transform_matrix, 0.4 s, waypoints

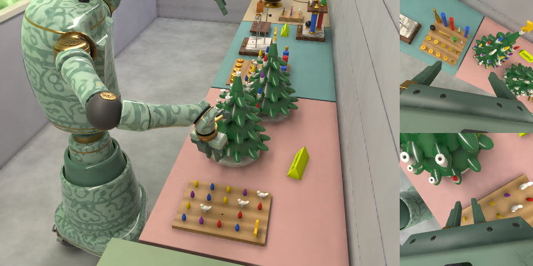R 500 -358 115, 19 25 -95, 80 -60 0, 23. L 599 278 404, 50 -4 -87, -6 -100 1, 110. Base. Camera 399 -1304 901, 5 81 -59, 100 -6 -1
right matrix: 0.569 0.800 0.193 0.500 0.759 -0.600 0.252 -0.358 0.317 0.003 -0.948 0.115; gripper: 0.023
left matrix: 0.865 -0.061 0.498 0.599 -0.049 -0.998 -0.038 0.278 0.499 0.009 -0.866 0.404; gripper: 0.110
base: 0.000 0.000 0.000

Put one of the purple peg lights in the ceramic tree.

right matrix: 0.804 0.532 0.266 0.476 0.504 -0.847 0.168 -0.432 0.315 -0.001 -0.949 0.104
left matrix: 0.865 -0.061 0.498 0.599 -0.049 -0.998 -0.038 0.278 0.499 0.008 -0.866 0.404
